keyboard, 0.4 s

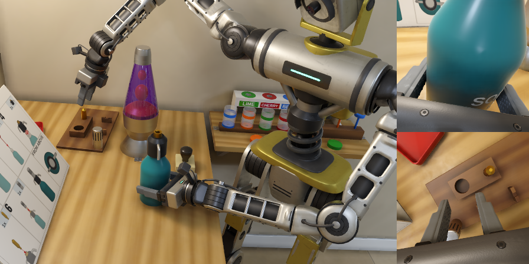R -308 582 1100, -32 94 8, 30 2 95, 36. L -59 676 826, -84 23 49, 51 0 86, 81. Base. Camera 728, 6 52 85, 99 -11 0

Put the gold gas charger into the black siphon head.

R> d2 f25 w49 i2 q3 j2 L> x11
